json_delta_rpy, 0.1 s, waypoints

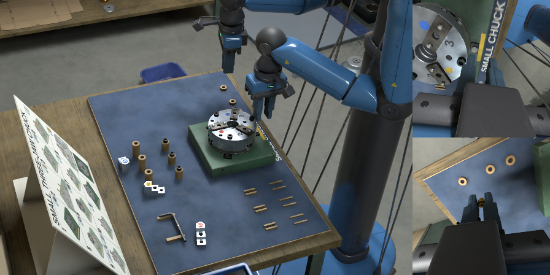R 282 -188 126, 0 -1 -100, 23 97 -1, 12. L 267 19 114, 0 0 -100, -100 0 0, 20. Base. Camera 933 1248 1250, -29 -69 -66, -93 35 4

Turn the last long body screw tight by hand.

{"right": {"position": {"x": -0.7, "y": -2.7, "z": -0.1}, "rotation": {"roll": 0.2, "pitch": 0.0, "yaw": 0.0}, "grip": 0.00}, "left": {"position": {"x": 8.2, "y": 7.6, "z": 0.0}, "rotation": {"roll": 0.2, "pitch": 0.0, "yaw": 0.0}}, "base": {"forward": -0.3, "left": -0.7, "turn_left": 0.0}}
